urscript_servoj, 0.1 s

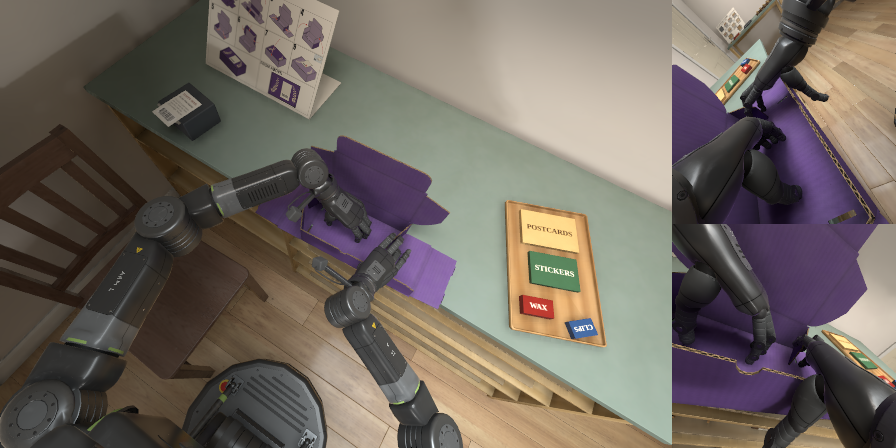R joints 66 20 -63 103 8 -88 78, 603 -39 805, 33 11 -94, 93 -23 30, 96, tips 15 -36 107, 21 130 107, 3 131 108, -13 107 121, -31 125 83. L joints 92 21 -79 56 109 -70 -56, 629 67 817, 1 0 -100, -8 100 0, 74, tips 13 -6 125, 21 -92 126, 4 -97 125, -12 -94 122, -28 -95 107. Torso joints 171. Base. Camera 319 -62 1602, 37 18 -91, 54 -84 5
servoj([1.1486, 0.3457, -1.1039, 1.7938, 0.1338, -1.5311, 1.3629]) # right
rq_move(0) # right
set_thumb([0.015, -0.036, 0.107]) # right
set_index([0.021, 0.130, 0.107]) # right
set_middle([0.003, 0.131, 0.108]) # right
set_ring([-0.013, 0.107, 0.121]) # right
set_little([-0.031, 0.125, 0.083]) # right
servoj([1.6132, 0.3740, -1.3743, 0.9807, 1.9019, -1.2216, -0.9839]) # left
rq_move(58) # left
set_thumb([0.013, -0.006, 0.125]) # left
set_index([0.021, -0.092, 0.126]) # left
set_middle([0.004, -0.097, 0.125]) # left
set_ring([-0.012, -0.094, 0.122]) # left
set_little([-0.028, -0.095, 0.107]) # left
set_torso([0.171])
set_base([0.000, 0.000, 0.0000])

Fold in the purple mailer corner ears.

servoj([1.1530, 0.3380, -1.1025, 1.7799, 0.1620, -1.5365, 1.3462]) # right
set_thumb([0.015, -0.037, 0.107]) # right
set_index([0.018, 0.128, 0.109]) # right
set_middle([0.010, 0.127, 0.111]) # right
set_little([-0.031, 0.126, 0.083]) # right
servoj([1.5959, 0.3767, -1.3790, 0.9753, 1.9001, -1.2180, -0.9933]) # left
rq_move(48) # left
set_thumb([0.015, -0.002, 0.125]) # left
set_middle([0.004, -0.098, 0.125]) # left
set_torso([0.170])
set_base([0.000, 0.000, -0.0004])
